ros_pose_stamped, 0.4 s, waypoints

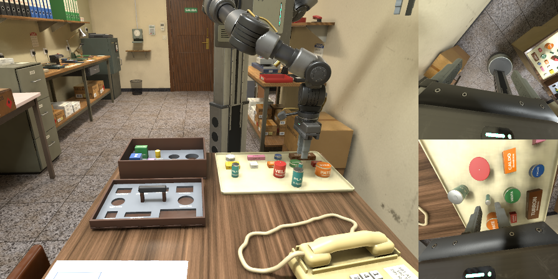R 558 -250 93, -1 0 -100, -83 56 1, 30. L 538 377 567, 0 0 -100, 0 -100 0, 110. Base. Camera 1045 -1031 489, -74 56 -37, 60 80 0
right_pose: {position: {x: 0.5583, y: -0.2499, z: 0.0927}, orientation: {x: 0.467, y: -0.884, z: -0.002, w: 0.002}}
right_gripper: {position: 0.0299}
left_pose: {position: {x: 0.5384, y: 0.3766, z: 0.5668}, orientation: {x: -1.000, y: 0.000, z: 0.000, w: 0.000}}
left_gripper: {position: 0.1100}
base: {forward: 0.0000, left: 0.0000, turn_left: 0.000}

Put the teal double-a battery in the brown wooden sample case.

right_pose: {position: {x: 0.5582, y: -0.2496, z: 0.0415}, orientation: {x: 0.467, y: -0.884, z: -0.001, w: 0.001}}
base: {forward: 0.0000, left: 0.0000, turn_left: 0.001}
